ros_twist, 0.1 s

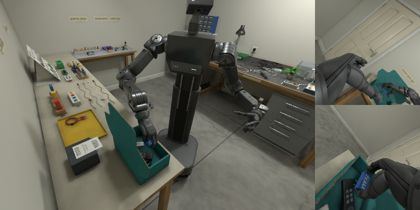R 594 -35 113, 18 -5 -98, 49 87 5, 46, tips 12 6 104, 20 64 105, 5 65 105, -8 35 47, -18 35 42. L 345 344 193, 42 -90 11, -91 -42 4, 81, tips 13 10 103, 18 -89 104, 3 -89 105, -11 -90 102, -24 -88 86. Base. Camera 1003 146 627, -78 -28 -57, -37 93 4

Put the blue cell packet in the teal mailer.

right_twist: {linear: {x: 0.003, y: -0.004, z: -0.022}, angular: {x: 0.00, y: 0.00, z: 0.00}}
right_gripper: {position: 0.031}
right_thumb: {thumb_x: 0.000, thumb_y: 0.000, thumb_z: 0.000}
right_index: {index_x: 0.000, index_y: 0.000, index_z: 0.000}
right_middle: {middle_x: 0.000, middle_y: 0.000, middle_z: 0.000}
right_ring: {ring_x: 0.000, ring_y: 0.000, ring_z: 0.000}
right_little: {little_x: 0.000, little_y: 0.000, little_z: 0.000}
left_twist: {linear: {x: 0.000, y: 0.000, z: 0.000}, angular: {x: 0.00, y: 0.00, z: 0.00}}
left_gripper: {position: 0.081}
left_thumb: {thumb_x: 0.000, thumb_y: 0.000, thumb_z: 0.000}
left_index: {index_x: 0.000, index_y: 0.000, index_z: 0.000}
left_middle: {middle_x: 0.000, middle_y: 0.000, middle_z: 0.000}
left_ring: {ring_x: 0.000, ring_y: 0.000, ring_z: 0.000}
left_little: {little_x: 0.000, little_y: 0.000, little_z: 0.000}
cmd_vel: {linear: {x: 0.000, y: 0.000}, angular: {z: 0.00}}
